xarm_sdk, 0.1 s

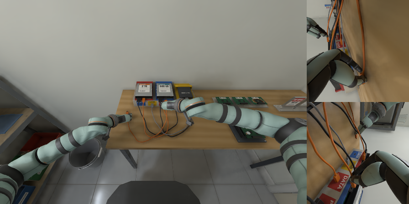R 524 -71 912, 72 -3 -69, 5 100 1, 0, tips 13 32 105, 14 45 105, 6 37 57. L 506 159 830, 72 12 -68, -19 98 -3, 5, tips 12 -27 105, 13 -52 105, 5 -37 62. Base. Head 0 40. Camera 153 0 1349, 67 0 -74, 0 -100 0
right.set_servo_cartesian([523.9, -71.1, 912.5, 179.2, 46.3, 176.3])
right.set_gripper_position(0)
right.move_thumb(13.0, 31.7, 104.8)
right.move_index(13.9, 44.9, 105.5)
right.move_middle(5.6, 37.4, 56.7)
left.set_servo_cartesian([505.9, 159.4, 830.3, -177.7, 47.2, -167.2])
left.set_gripper_position(50)
left.move_thumb(12.0, -27.0, 104.6)
left.move_index(13.0, -51.9, 105.2)
left.move_middle(5.4, -36.8, 62.4)
base.move(0.0, 0.0, 0.0)
head.move(0.0, 39.6)

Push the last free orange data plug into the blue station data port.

right.set_servo_cartesian([524.2, -71.0, 912.4, 179.2, 46.3, 176.3])
right.move_thumb(12.8, 35.9, 103.3)
right.move_index(13.9, 40.6, 104.1)
right.move_middle(5.6, 37.4, 56.8)
left.set_servo_cartesian([506.3, 159.4, 829.9, -177.6, 47.2, -167.1])
left.set_gripper_position(3)
left.move_thumb(12.9, -31.8, 104.5)
left.move_index(13.0, -47.9, 105.2)
left.move_middle(5.4, -36.7, 62.4)
base.move(-0.1, -0.1, 0.0)
